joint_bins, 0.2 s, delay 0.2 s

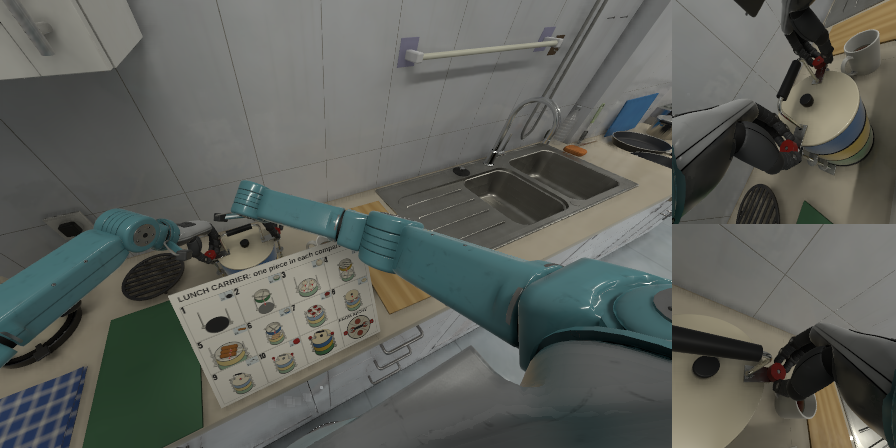R joints 62 3 -62 59 14 -85 78, 609 -88 185, 0 0 -100, 86 -52 0, 17, tips 8 30 123, 24 64 125, 6 61 124. L joints 67 23 -73 67 61 -50 7, 601 93 185, 0 0 -100, -81 59 0, 19, tips 18 -30 124, 23 -63 125, 6 -64 125. Torso joints 437. Base. Head -26 45. Camera 104 -36 684, 64 -31 -70, -44 -90 0

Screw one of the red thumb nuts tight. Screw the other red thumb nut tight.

129 154 123 148 168 171 54 62 128 126 128 128 130 128 128 130 128 124 120 129 139 72 93 224 66 128 130 128 128 125 128 128 127 128 127 128 128 128 128 128
